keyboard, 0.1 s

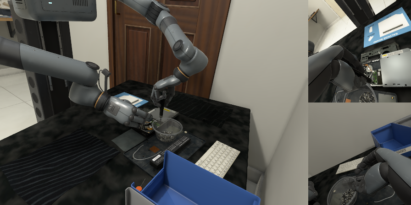R -8 326 562, 72 50 48, 55 -1 -83, 8, tips 17 29 123, 25 64 125, 6 44 75, -13 40 67. L 59 340 695, 0 100 -3, 99 -1 -15, 8, tips 17 -34 123, 25 -58 124, 6 -59 124, -14 -43 56. Base. Camera 960, 3 44 90, 100 -7 0

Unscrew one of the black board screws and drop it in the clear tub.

L> d1 f1 e6 x8
